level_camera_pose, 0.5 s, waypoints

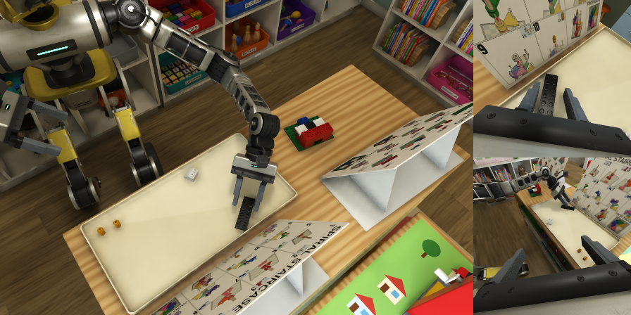R -376 664 496, 82 57 5, 19 -19 -96, 110. L 58 852 419, -20 69 -70, -96 0 27, 46. Camera 902, 3 83 55, 100 -4 0
R406666374582557505519481404110 L514713355480569430404500527046

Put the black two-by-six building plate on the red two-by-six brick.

L515720353481569430404500526046
